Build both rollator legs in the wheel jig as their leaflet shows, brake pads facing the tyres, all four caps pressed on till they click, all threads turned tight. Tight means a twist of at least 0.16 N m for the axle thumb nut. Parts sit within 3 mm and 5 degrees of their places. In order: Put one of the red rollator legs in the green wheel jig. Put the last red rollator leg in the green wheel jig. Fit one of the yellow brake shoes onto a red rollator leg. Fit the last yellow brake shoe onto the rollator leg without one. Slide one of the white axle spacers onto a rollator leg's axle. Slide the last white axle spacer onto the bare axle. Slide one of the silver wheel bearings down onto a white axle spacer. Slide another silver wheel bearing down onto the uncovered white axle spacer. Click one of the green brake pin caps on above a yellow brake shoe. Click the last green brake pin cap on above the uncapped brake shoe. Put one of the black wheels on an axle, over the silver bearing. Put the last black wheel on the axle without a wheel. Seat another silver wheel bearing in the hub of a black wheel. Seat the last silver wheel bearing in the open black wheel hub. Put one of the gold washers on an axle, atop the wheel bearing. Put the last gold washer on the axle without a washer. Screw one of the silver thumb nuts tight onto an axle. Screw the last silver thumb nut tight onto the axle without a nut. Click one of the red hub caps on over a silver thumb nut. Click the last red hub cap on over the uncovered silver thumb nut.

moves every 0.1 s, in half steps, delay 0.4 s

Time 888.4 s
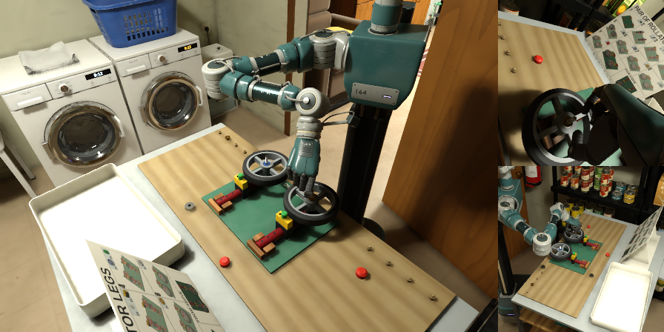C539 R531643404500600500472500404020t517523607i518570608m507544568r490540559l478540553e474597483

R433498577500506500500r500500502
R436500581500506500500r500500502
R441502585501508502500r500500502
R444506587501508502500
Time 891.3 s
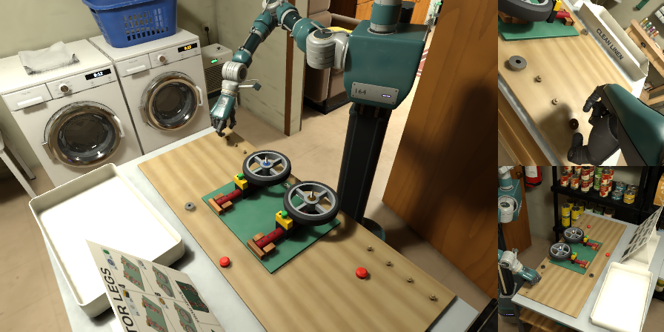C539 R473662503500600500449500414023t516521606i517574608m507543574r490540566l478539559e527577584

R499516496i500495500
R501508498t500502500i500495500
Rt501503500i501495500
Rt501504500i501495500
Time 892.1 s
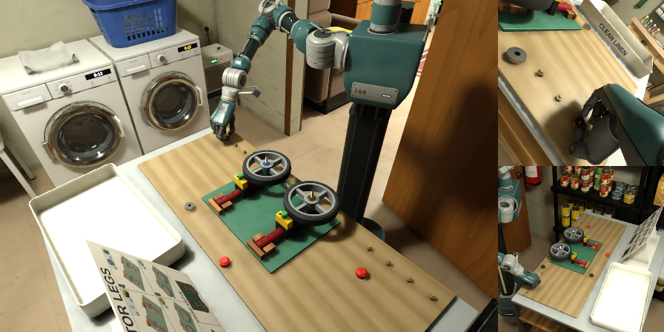C539 R473668503500600500448500415010t517528606i518562608m507543574r490540566l478539559e524579583

Rt500505497i501495497m500500497r500500497l501501498
R501502498500500500500t501506496i502493496l501501497
Rm500500497r500500497
Rm500500497r500500497l501500498
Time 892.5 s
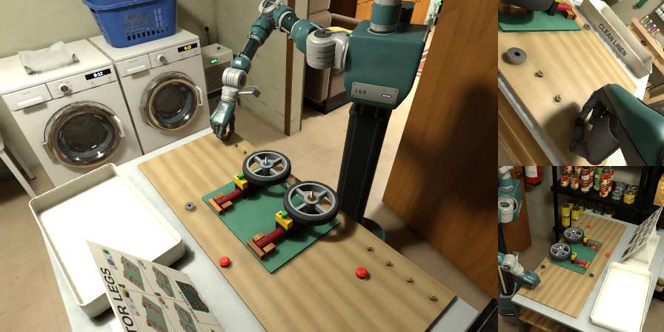C539 R473668503500600500448500415006t517530607i518559609m507543574r490540566l478539559e524579583

R503498497t500505497m500500497r500500497l500500498
R503486497m500500497l500500498e504498501
R503468495m500500497r500500497l500500498e511494503
R506450490500496500500e513488502
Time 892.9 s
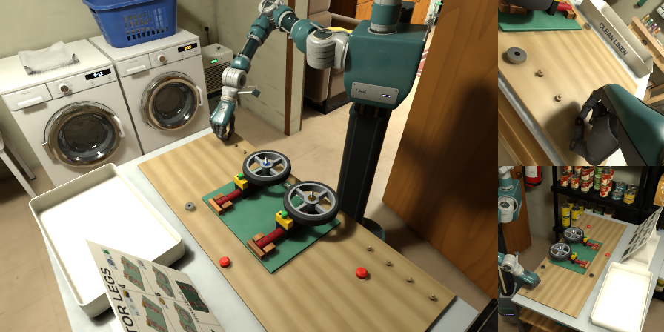C539 R473668503501600500448501415006t518531607i519560608m507543571r490540563l479540557e524579583

R510436483500490500500i500492496m500500497r500501497l500501498e513484502
R519430463500484500500
R528430444500480500500
R536438428500476500500m500501498r499501499l500501499
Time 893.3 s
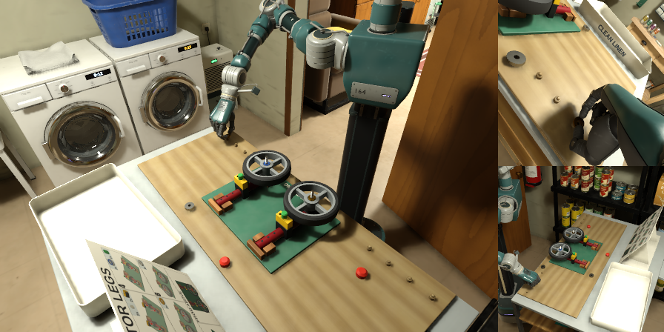C539 R473666503501600500448501415005t518531607i519560608m507543568r490540560l479540554e525578583

R540448420500474500500
R544460415500472500500e443514477
R545468410500472500500m500501499r500501499l500501499e431520468
R547476408500472500500e422518458
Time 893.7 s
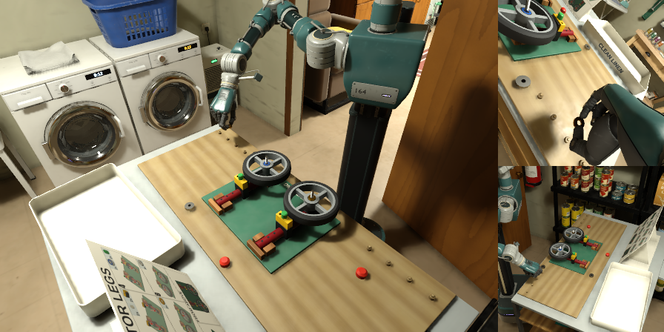C539 R476651496500600501457501410005t518531607i518560608m507543565r490541557l478541552e526575583

R547480408499472498500e416518447
R549486407499472498500e414522437
R549488407500472500500e412526425
R549494409500474500500e416532418
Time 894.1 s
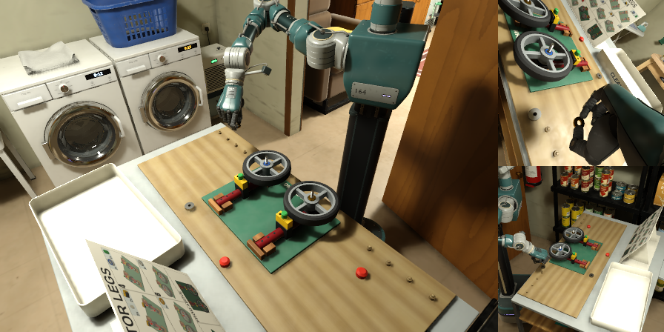C539 R485642479500600501476501403006t518531607i518560608m507544563r490542557l478542551e515577578

R548496412498478501500
R542502422498484501500
R538508435500488500500
R525514457
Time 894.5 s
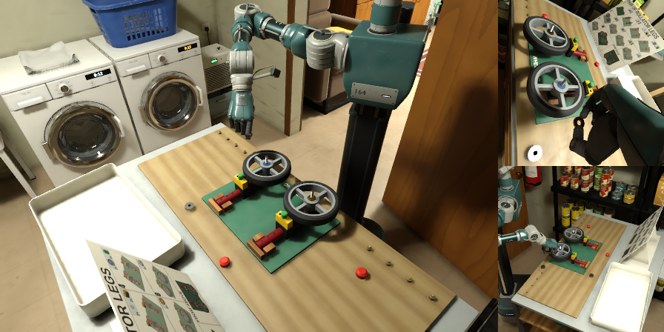C539 R494639462500600501494501400006t518531607i518560608m507545562r490543556l478542551e496581564

R516518477
R508514491498500501500
hold
hold
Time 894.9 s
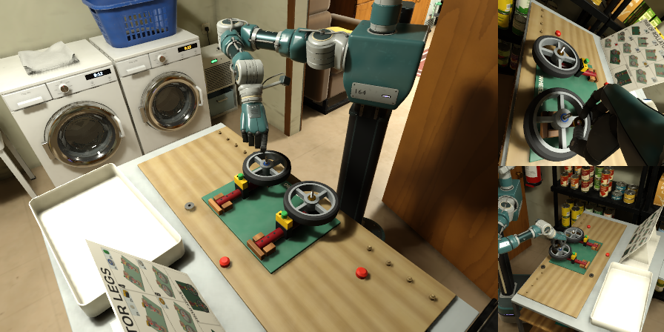C539 R504639443500600501510501401006t518531607i518560608m507545562r490543556l478542551e482588546

hold
R505500503
R507500504
R510504506
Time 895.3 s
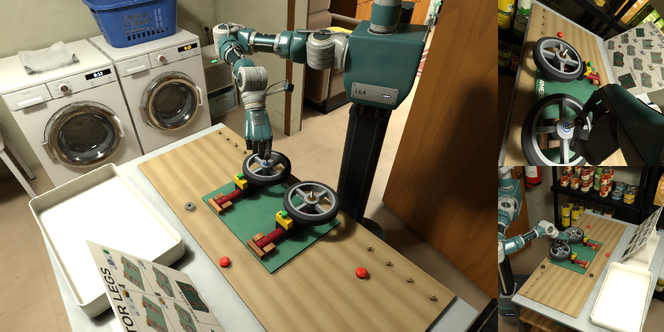C539 R505642439500600501511501401006t518531607i518560608m507545562r490543556l478542551e480589542

R507508502
R502510501
R502510499t499505496
R502508501
R504508501
